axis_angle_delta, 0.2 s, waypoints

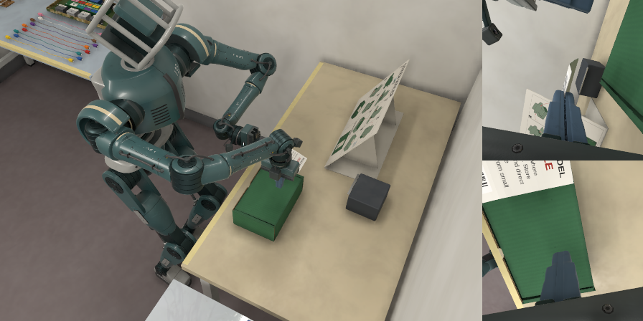R 511 1 164, 0 4 -100, 100 -2 0, 0. L 435 123 168, 100 -4 -2, -2 -1 -100, 0. Base. Camera 855 -837 1361, -32 56 -77, 89 46 -4

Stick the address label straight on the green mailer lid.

right position: 0.0 0.0 0.0; rotation: 0.11 0.99 -0.03 0.1
left position: -1.2 -6.4 -1.8; rotation: -0.04 -0.85 0.53 0.6; gripper: 0.0
